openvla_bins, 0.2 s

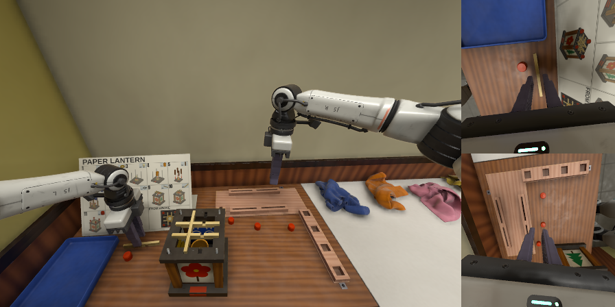R 143 82 553, 0 87 50, -20 49 -85, 18. L -310 286 562, 0 87 50, -11 -50 86, 24. Base. Camera 1374, 0 -87 -50

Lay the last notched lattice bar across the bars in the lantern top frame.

128 128 128 128 128 128 35 128 136 133 128 128 128 47 128 128 128
